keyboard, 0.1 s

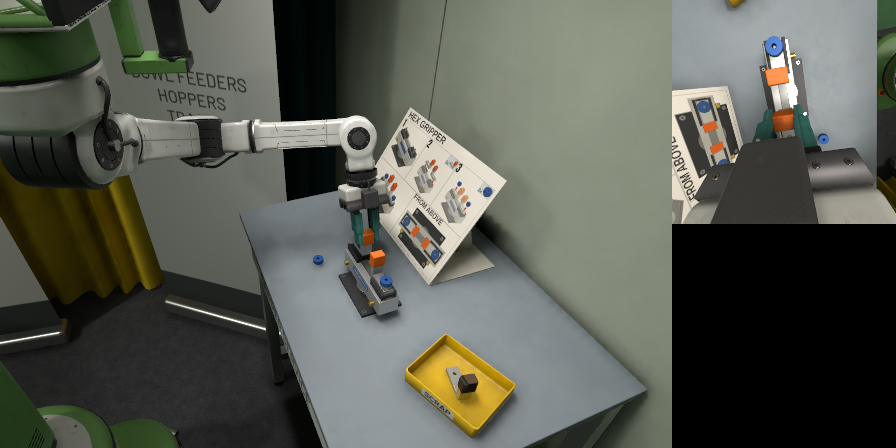R 74 616 757, 12 95 -30, -93 0 -38, 27. Base. Camera 760, 1 61 79, 100 -1 0

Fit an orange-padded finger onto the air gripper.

> f2 x27
